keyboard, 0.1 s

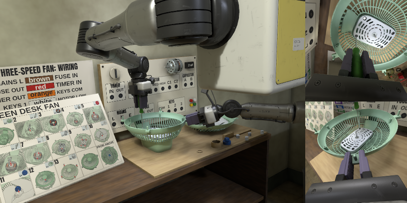R 136 298 1028, -95 26 19, 20 0 98, 16. L -65 235 1087, 0 100 0, 73 0 -68, 19. Base. Camera 431, -1 20 98, 100 6 0

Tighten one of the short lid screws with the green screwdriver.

R> x7 L> q12 x8
